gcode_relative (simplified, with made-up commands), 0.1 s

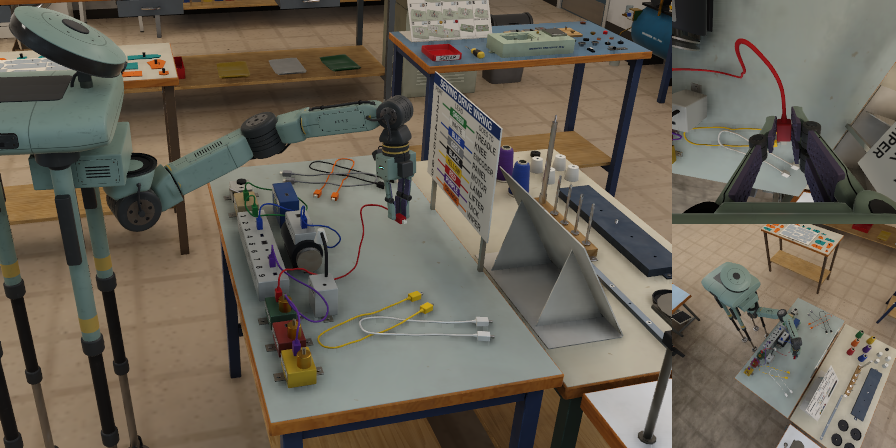R 860 -106 176, 5 -11 -99, 91 41 0, 18. Base. Camera 466 -1729 1060, 13 86 -49, 99 -14 1

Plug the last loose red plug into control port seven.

G91 G1 X-0.4 Y0.1 Z11.0 A0.0 B0.0 C0.0 S8.3
